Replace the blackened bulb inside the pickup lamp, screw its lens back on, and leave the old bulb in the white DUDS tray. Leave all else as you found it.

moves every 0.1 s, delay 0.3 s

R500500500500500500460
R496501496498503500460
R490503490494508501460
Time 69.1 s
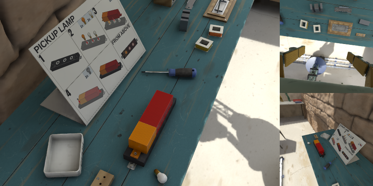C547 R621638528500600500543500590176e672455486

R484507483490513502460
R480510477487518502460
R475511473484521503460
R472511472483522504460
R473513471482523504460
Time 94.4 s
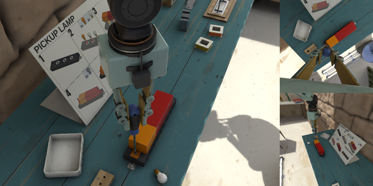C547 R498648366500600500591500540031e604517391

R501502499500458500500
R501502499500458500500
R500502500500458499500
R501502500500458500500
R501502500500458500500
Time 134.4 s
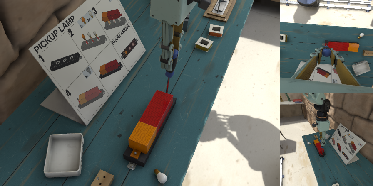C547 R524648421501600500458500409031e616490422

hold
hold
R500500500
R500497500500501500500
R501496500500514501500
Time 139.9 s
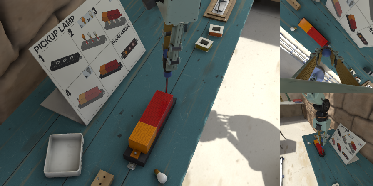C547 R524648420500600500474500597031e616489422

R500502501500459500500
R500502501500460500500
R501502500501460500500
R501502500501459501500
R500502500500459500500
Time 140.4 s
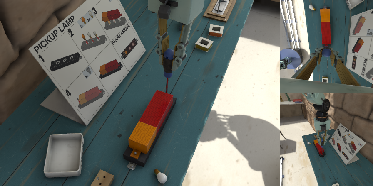C547 R524648420500600500415500552031e616489422

R500502501500460500500
R500502501500460500500
R501502500500459501500
R500502500501459500500
R499502500500460500500
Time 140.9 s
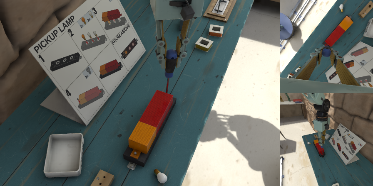C547 R524648421500600500402500480031e616489422

R499502501500460500500
R500502501500460501500
R499502500500460501500
R500502500500470501500
R499502500500486500500
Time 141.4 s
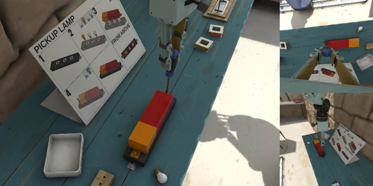C547 R524648421500600500443500418031e616489422

hold
hold
R500499500
R501497500500503501500
R501496499500517500500
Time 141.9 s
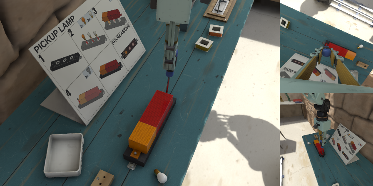C547 R524648421500600500481500402031e616489422

R500497499500532500500
R500499500500540500500
R500500500500541500500
R500500500500540500500
R500500499500540500500
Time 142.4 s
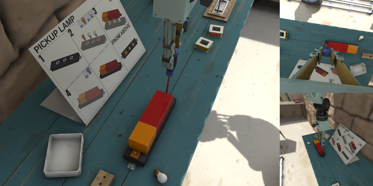C547 R524647421500600500444500417031e617488422

R500500499500540500500
R500499499500540500500
R500499500500540500500
R500500500500540499500
R500500499500541500500
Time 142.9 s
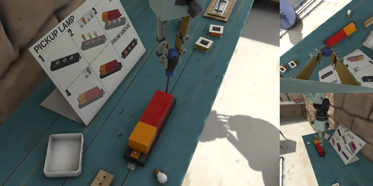C547 R524647420499600500404500471031e617488422

R500500499500541500500
R500499499500540500500
R499499500500540500500
R499500500500541500500
R500500500500541500500
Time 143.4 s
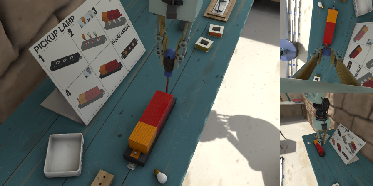C547 R524646420500600500411500546031e617488422

R500500500500540500500
R500500500500540500500
R499500500500540500500
R499500500500540500500
R500500500500541500500
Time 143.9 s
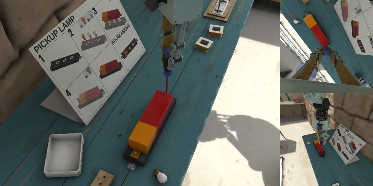C547 R524647420500600500467500595031e617489422

R500499500500541500500
R500499501500540500500
R499500501500540500500
R500500500500541500500
R500499500500541500500
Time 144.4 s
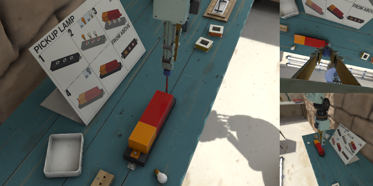C547 R524646420500600500542500591031e616489422

R500499500500541501500
R500500501500540501500
R500500501500540500500
R500500501500540500500
R500500500500539500500
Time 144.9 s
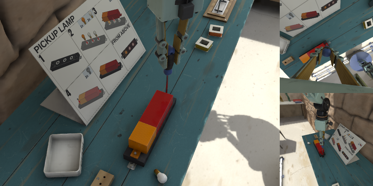C547 R524646420500600500593500536031e616489422

R500502500500524500500
R500506500500503500500
R500506500500482500500
R500502500500467500500
R500502499500460500500
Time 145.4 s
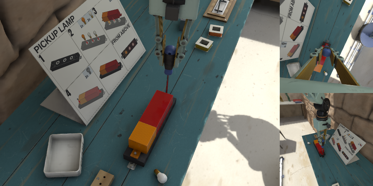C547 R524647421500600500598500478031e616489422

R500502499500458500500
R500502499500458500500
R500502499500458500500
R500502499500458500500
R501502499500458500500
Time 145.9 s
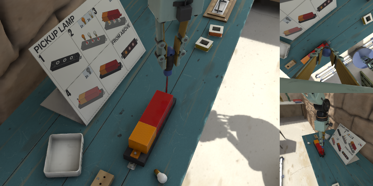C547 R524648420500600500588500548031e616489422

R501502500500458500500
R500502500500459499500
R501502500500459500500
R501502500500459500500
R501502500501459500500
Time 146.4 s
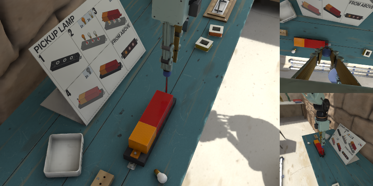C547 R524648420500600500537500593031e616489422

R500502500501459499500
R501502500501459500500
R501502500500459500500
R501502500500459500500
R500502500501459499500
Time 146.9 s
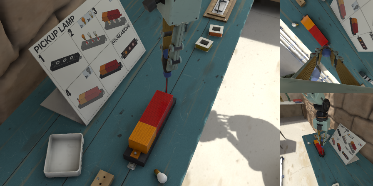C547 R524648420500600500462500593031e616489422

R501502500501460500500
R501502501501460500500
R500502501500460500500
R500502501500460500500
R500502501501460500500
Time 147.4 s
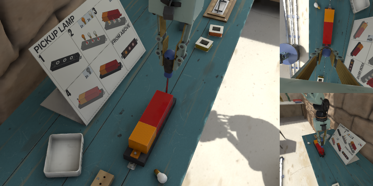C547 R524648420500600500409500541031e616489422

R500502501501460500500
R500502501501460500500
R499502501501460500500
R500502500501459501500
R500502501501460501500
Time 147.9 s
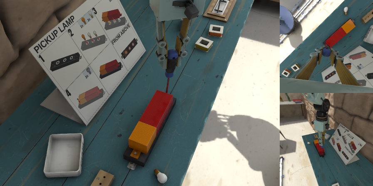C547 R524648420500600500405500467031e616489422

R499502501500460500500
R498502501500460500500
R499502500500463501500
R500502500501477501500
R500502500501491501500
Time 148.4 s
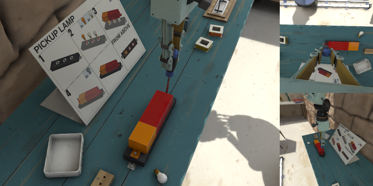C547 R524647421501600499454500411031e616489422

hold
hold
R499499500
R499496500500503500500
R501496500500517500500
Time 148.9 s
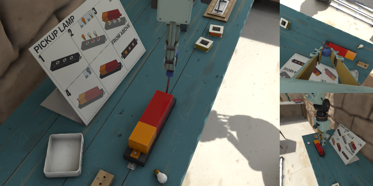C547 R525647421500600500481500402031e616489422

R501497499500533501500
R500500499500540500500
R500500499500540500500
R500500500500540500500
R500499500500541500500
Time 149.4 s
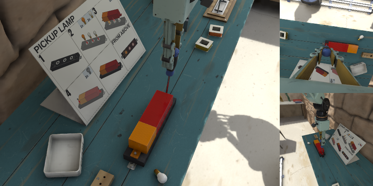C547 R525646421500600500450500414031e617488422

R500499499500540500500
R500500499500540500500
R500500499500540500500
R500500500500541500500
R500499500500541500500
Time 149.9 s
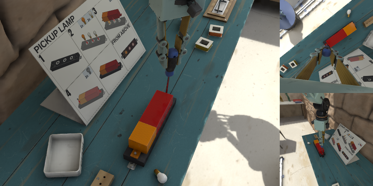C547 R524646420500600500404500472031e617488422

R499499500500541500500
R499500500500540500500
R499500500500540500500
R500500499500540500500
R500499499500541500500
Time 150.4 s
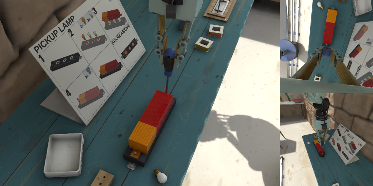C547 R524646420500600500412500547031e617488422

R500500500500540500500
R499500501500540500500
R499500501499541500500
R500500500499541500500
R500500500500540500500
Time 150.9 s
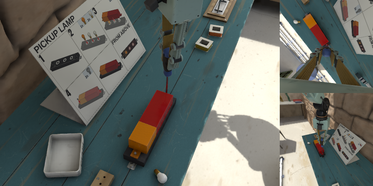C547 R524646420500600501468500595031e617489421

R499499500500540500500
R499499500500541500500
R500499501500541500500
R500500501500540500500
R500500501500540500500
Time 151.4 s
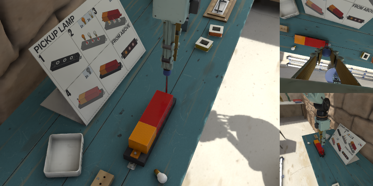C547 R524646420500600500543500590031e616489422

R500500500500540500500
R500500500500541500500
R500500500500541500500
R501500501500540500500
R501499501500539500500
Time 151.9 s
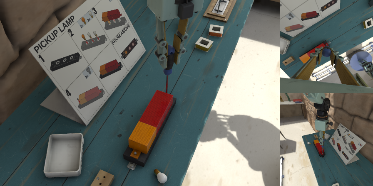C547 R524646421500600500594500535031e616489422

R500502500500524500500
R500506500500503500500
R500506500500482500500
R500502499500468500500
R500502499500461500500
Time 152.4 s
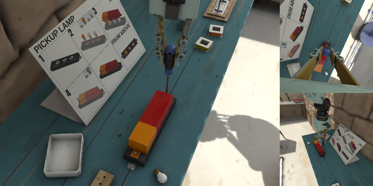C547 R524647421500600500597500477031e616489422

R500502499500459499500
R500502500500458500500
R500502499500458500500
R500502499500458500500
R500502499501458500500
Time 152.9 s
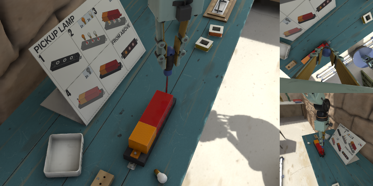C547 R524647421500600500592500539031e616489422

R500502500500458500500
R501502500500459500500
R500502500500460500500
R501502499501460500500
R500502499501460500500
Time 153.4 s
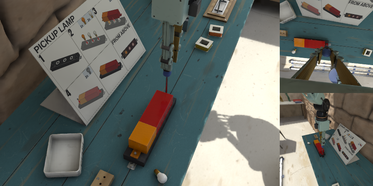C547 R524647420500600500538500593031e616489422

R500502500500459500500
R501502501500459500500
R501502500500459500500
R501502500501460500500
R500502500501460500500
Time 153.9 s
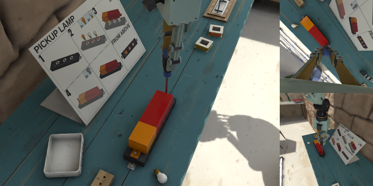C547 R524647420500600500464500593031e616489422

R500502501500459500500
R500502501500459500500
R500502500500460500500
R501502500501460501500
R500502500501459501500
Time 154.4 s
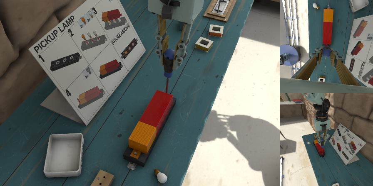C547 R524647420500600499410500543031e616489422

R500502501500459500500
R499502501500459500500
R500502501500460500500
R500502500501460501500
R499502500501460500500
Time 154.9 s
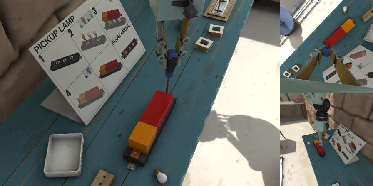C547 R524647421500600500405500470031e616489422

R499502500500460500500
R499502501500459500500
R500502500500460501500
R500502500500473501500
hold
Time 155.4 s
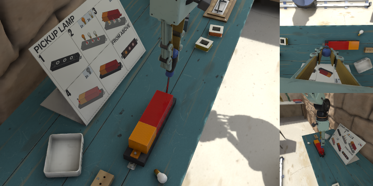C547 R524647421501600500451500413031e616489422

R499502500500498500500
R500502500
hold
R500500500
R500497500500501500500
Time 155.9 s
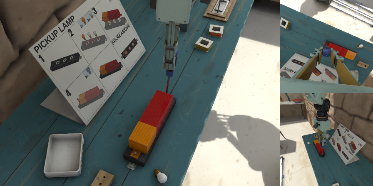C547 R524647421500600500481500402031e616489422

R501496500500514500500
R501497500500530501500
R500499500500539501500
R500499499500541500500
R500499499500540499500
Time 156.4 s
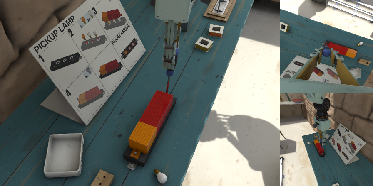C547 R524646421500600500467500406031e617489422

R500500499500540499500
R500500500500541500500
R500500500500541500500
R500500499500540500500
R500500499500540500500
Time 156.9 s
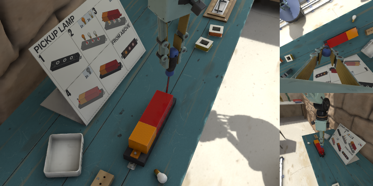C547 R524646421500600500411500455031e617488422

R500500499500540500500
R500499500500541500500
R500500500500541500500
R500499500500541500500
R499499499500540500500
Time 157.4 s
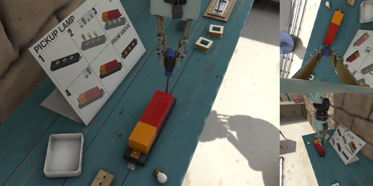C547 R524646420500600500407500537031e617488422

R499500499500540500500
R500500500500540500500
R500500500500541500500
R499499500500541500500
R499500500500540500500
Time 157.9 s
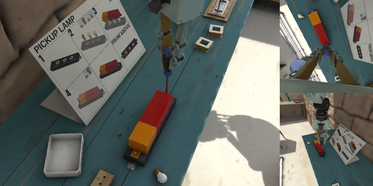C547 R524646420500600500451500587031e617489422

R500500500500540500500
R500500501500541500500
R499500501500541500500
R499500500500540500500
R500499500500540500500
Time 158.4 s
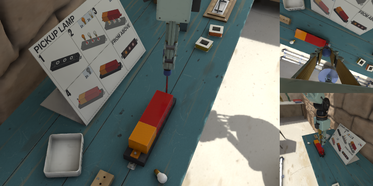C547 R524646420500600500526500597031e617489422

R500499500500540500500
R500500501500540500500
R500500501500541500500
R500500501500541500500
R500499500500540500500
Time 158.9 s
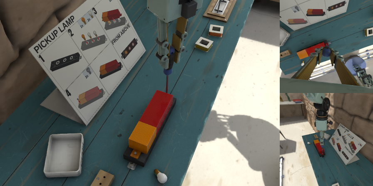C547 R524646420500600500585500552031e616489422

R500500500500540500500
R500502500500527500500
R500505500500507501500
R500506500500486500500
R500503500500470500500
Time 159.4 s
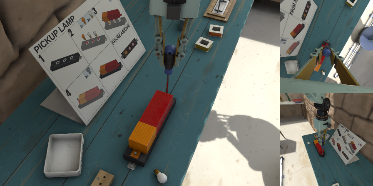C547 R524646421500600500598500480031e616489422

R500502499500461500500
R500502499500459500500
R500502499500459500500
R500502500500459500500
R500502500500458500500
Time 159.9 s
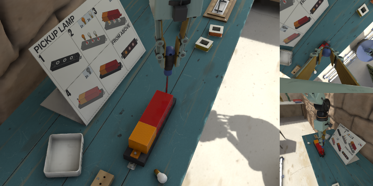C547 R524647421500600500598500522031e616489422

R501502499500458500500
R501502499500458500500
R501502499500458500500
R500502500500458500500
R500502500500459500500
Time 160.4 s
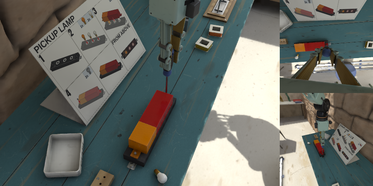C547 R524647420500600500555500584031e616489422

R501502500500459500500
R501502500500458500500
R501502500500458500500
R500502500500459499500
R501502500500459500500
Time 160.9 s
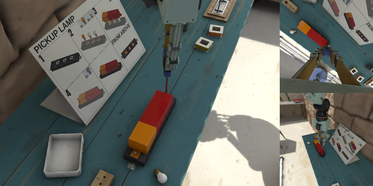C547 R524647420499600500481500598031e616489422

R501502500500459500500
R501502500500458500500
R500502500501458500500
R500502501501459500500
R501502501500459500500
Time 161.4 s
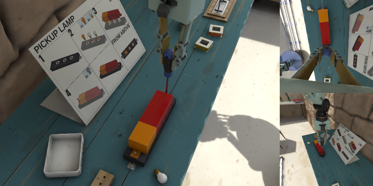C547 R524647420500600500418500557031e616489422

R500502501500458500500
R500502501500458500500
R500502500501459500500
R500502501500459500500
R500502501500458500500
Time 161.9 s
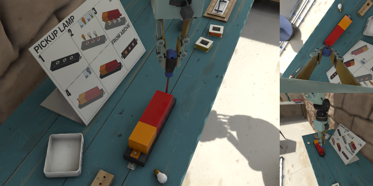C547 R524647421500600500401500483031e617489422

R500502501500458500500
R500502500500459500500
R500502500501459500500
R500502500500469500500
R500502500500486500500
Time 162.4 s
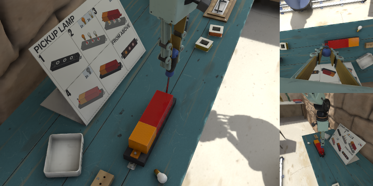C547 R524647421500600500441500419031e616489422

hold
hold
R500491500
R500480500
R501471501498504500500
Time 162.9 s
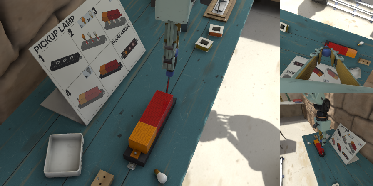C547 R524647421500600500472500404031e616489422

R500471501496510500500
R501476502494515499500
R501481501492518499500
R501483502490522498500
R501482502489524497500
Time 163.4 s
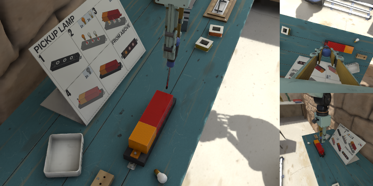C547 R524636421499600497463496407031e621483423

R501482502488525496500
R501481502487526496500
R501480503487526495500
R502480503486526494500
R502483503486526493500
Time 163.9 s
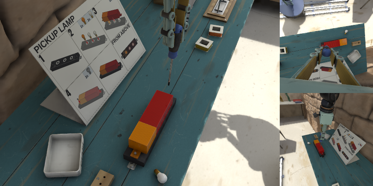C547 R525626422498598480427485433031e625479431

R502486504485526493500
R502489505485525492500
R503491506485524491500
R503493506485524489500
R504496506485524489500
